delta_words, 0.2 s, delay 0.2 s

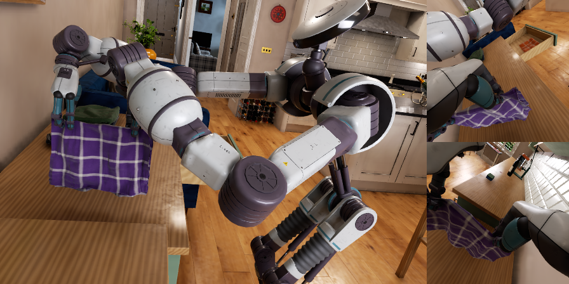R -384 344 895, -1 100 -1, 15 -1 -99, 0, tips 20 44 153, 30 61 154, 5 59 153. L -192 345 927, 1 100 0, 17 0 -99, 0, tips 21 -45 153, 30 -63 155, 5 -59 153. Base. Camera 1436, 5 35 93, 99 -15 0

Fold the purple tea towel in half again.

R left 1 up 2 near 2 tipaway 0t505537483i498475487m502492495 L up 2 near 2 tipaway 0t505463484i499527487m502509495 B500500500
